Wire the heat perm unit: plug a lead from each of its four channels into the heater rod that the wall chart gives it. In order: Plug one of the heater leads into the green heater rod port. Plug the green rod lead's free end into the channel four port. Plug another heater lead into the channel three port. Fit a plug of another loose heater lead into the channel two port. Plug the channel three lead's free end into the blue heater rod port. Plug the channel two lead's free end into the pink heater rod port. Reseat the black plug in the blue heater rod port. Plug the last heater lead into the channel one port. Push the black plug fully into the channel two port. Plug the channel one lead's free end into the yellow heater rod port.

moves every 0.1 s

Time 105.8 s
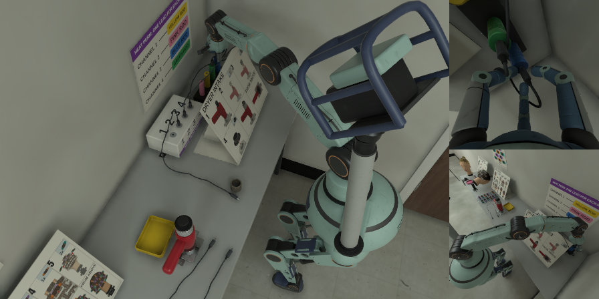C554 R495788590500592539487461591031t500478646i520512646m478513647e545724495

R499496500i502500500m498502500
R500496500499499501500t500497501m500499500
R499496499498497501500t500507498i494496498m506496498
R499496498498496501500t500513496i488493495m512492495
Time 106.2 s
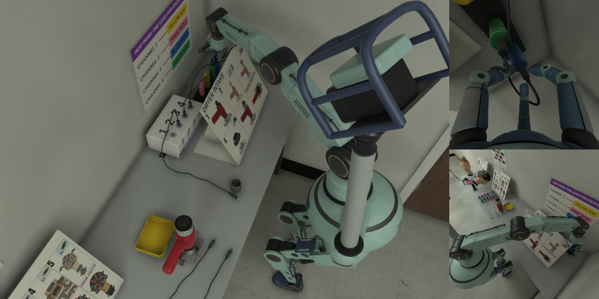C554 R495787590498593537484463592030t500476646i519511646m480512646e546724495

R498498498497496501500t500516494i484490492m517490492
R498499498497496502500t500497501i504502502m498501502
R499500498497496502500i510506504
R499499498498497501500t500490503i513507505m489507505
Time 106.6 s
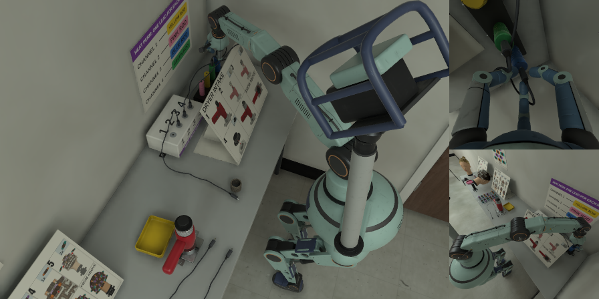C554 R494786589493594533480466592026t500478646i518510646m482510646e547724496

R499500499499498501500t500493502i506503502m495503502
Ri501501500
hold
hold
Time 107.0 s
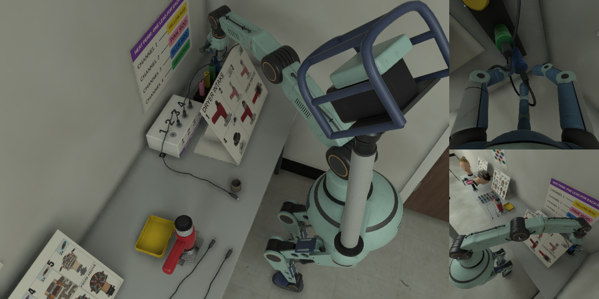C554 R494786588492594533479466592034t500474647i521512647m479512647e547724496

R501500501t500506500i495497500m505497500
R502500502t500507499
Rt500507499m505497500
R501501500t500507500i495497500m505497500
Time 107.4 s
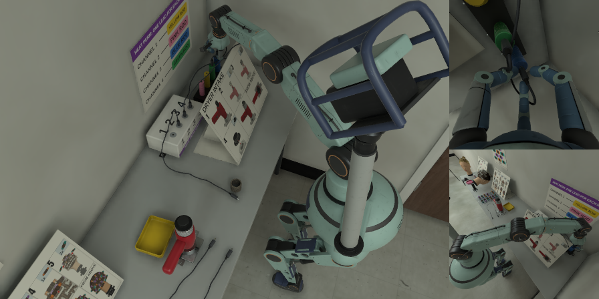C554 R494786589492594533479466592023t500480647i517510647m483509647e547724496

Rt500505500i495497500m505497500
Rt500505500i495497500m505497500
Rt500506500i495497500m506497500
Rt500505500i495497500m506497500
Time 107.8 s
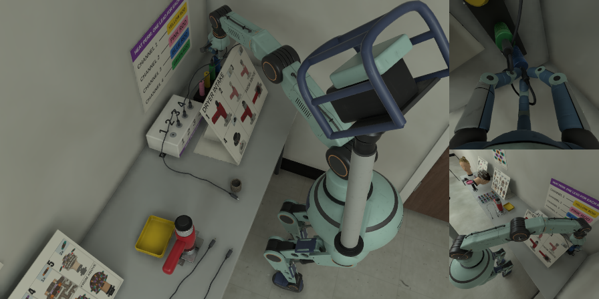C554 R494786589492594533479466592011t500487647i513507648m488507648e547723496

Rt500505500i499500499m501499499
Rt500505498i492496496m508495496
Rt500513493i482490490m518490489
Rt500519488i474485483m526485482
Rt500520488i473484481m527485480
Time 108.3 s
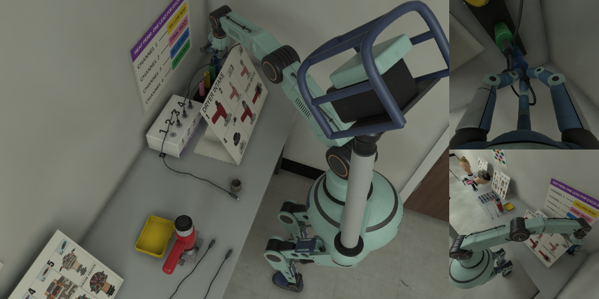C554 R494786589492594533479467592007t500490647i511506647m490505647e547723496

Ri474485481
Rt500522486i471483477m530483476
R500500501t500525483i468482473m533482472
R500502501i467481472m534481471
R500504501
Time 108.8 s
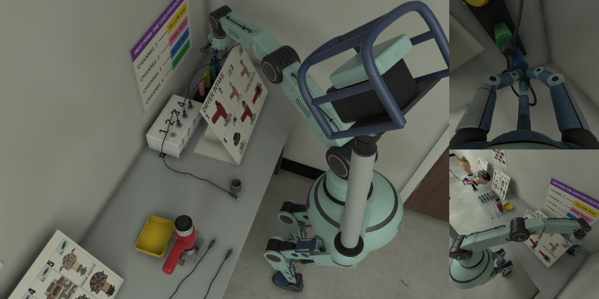C554 R494787589492594533479466592006t500491646i511506647m490505647e547724496

R500506501
R500509501
R500511502
R499512502
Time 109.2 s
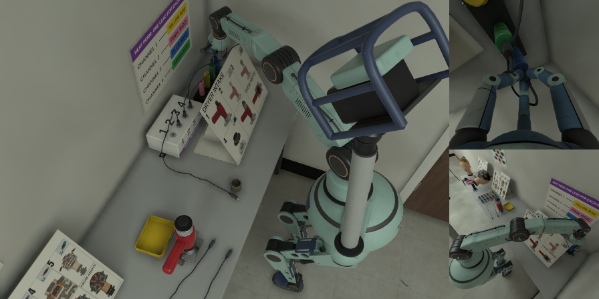C554 R494787589492594533479466592006t500492645i511507647m490506647e547724497

R500514502499500499500
R500515502
R500516502
hold
R500516503
